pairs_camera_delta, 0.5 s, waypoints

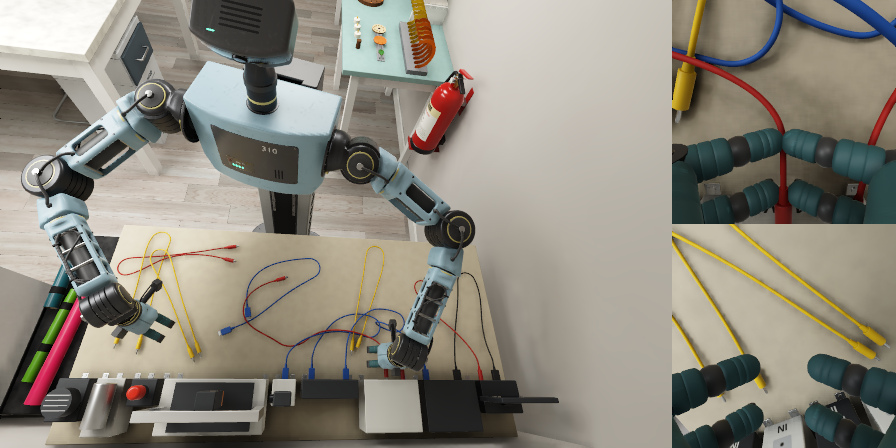R -479 258 799, -13 45 88, 89 44 -9, 26, tips 19 -21 109, 19 21 109, -19 21 109, -19 -21 109. L 142 398 908, -13 45 88, 99 7 11, 0, tips 19 6 111, 19 -8 111, -19 -10 109, -19 10 109. Base. Camera 984, 13 -45 -88

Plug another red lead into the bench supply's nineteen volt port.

R: position x=+0 y=+0 z=+0 rotation rx=+0.2 ry=-0.2 rz=+0.1 grip=+1 thumb thumb_x=+0 thumb_y=+0 thumb_z=+0 index index_x=+0 index_y=+1 index_z=+0 middle middle_x=+0 middle_y=+0 middle_z=+0 ring ring_x=+0 ring_y=+0 ring_z=+0 | L: position x=+0 y=+10 z=-7 rotation rx=-0.6 ry=+0.1 rz=+0.5 thumb thumb_x=+0 thumb_y=-8 thumb_z=-7 index index_x=+0 index_y=+13 index_z=-10 middle middle_x=+0 middle_y=+13 middle_z=-8 ring ring_x=+0 ring_y=-12 ring_z=-8 | base forward=+0 left=+0 turn_left=+0.0
